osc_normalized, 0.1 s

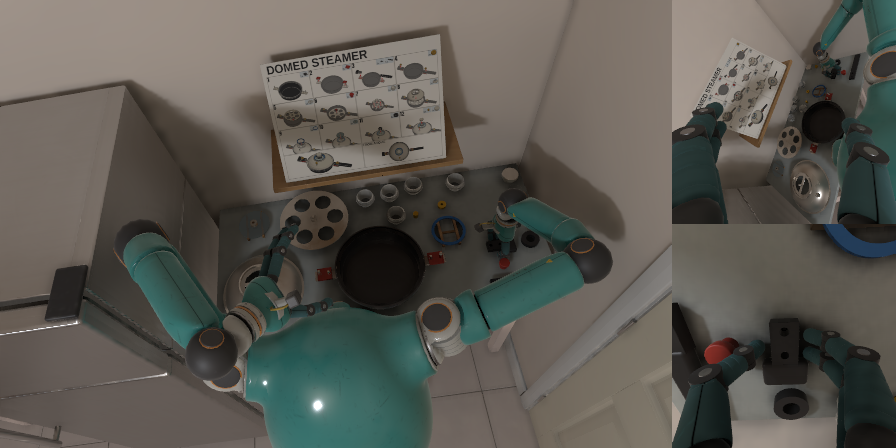R 375 -497 867, 1 1 -100, 100 0 1, 42, tips 0 -30 146, 12 29 147, -12 29 147. L 102 10 1434, 70 -55 -45, -67 -29 -68, 126, tips 0 75 145, 12 -74 147, -12 -74 147. Base. Camera -279 -93 2178, 53 5 -85, -11 -99 -12

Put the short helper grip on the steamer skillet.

[0.000, 0.000, 0.000, 0.000, 0.000, 0.000, 0.47, 0.000, 0.018, 0.000, 0.000, -0.015, 0.000, 0.000, -0.015, 0.000, 0.000, 0.000, 0.000, 0.000, 0.000, 0.000, -1.00, 0.000, 0.000, 0.000, 0.000, 0.000, 0.000, 0.000, 0.000, 0.000, 0.000, 0.000, 0.000]
